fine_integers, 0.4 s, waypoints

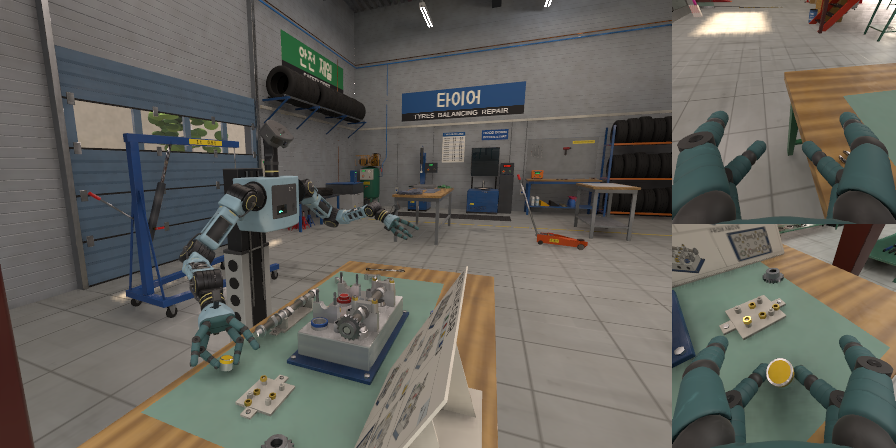R 422 -740 45, 68 -51 -53, -60 -80 0, 112, tips 19 -66 131, 19 66 131, -19 18 130, -19 -23 134. L 606 295 145, 87 -15 -47, -17 -99 0, 112, tips 19 66 131, 19 -66 131, -19 -28 131, -19 29 131. Base. Camera 942 -1271 463, -41 90 -17, 91 41 -1
42217,-73989,4490,23831,-7864,13192,11170,1859,-6639,13137,1857,6568,13065,-1857,1755,12955,-1857,-2314,13431,60647,29541,14487,26106,-2219,15665,11170,1857,6619,13100,1857,-6617,13097,-1857,-2816,13132,-1857,2889,13098,0,0,0

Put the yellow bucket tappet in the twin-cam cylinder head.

42176,-73931,3991,23827,-7872,13197,11137,1859,-6639,13138,1857,6565,13064,-1857,765,12634,-1857,-981,13130,60636,29539,14490,26097,-2209,15666,11170,1857,6617,13103,1857,-6606,13052,-1857,-2888,13082,-1857,2913,13108,12,-2,1
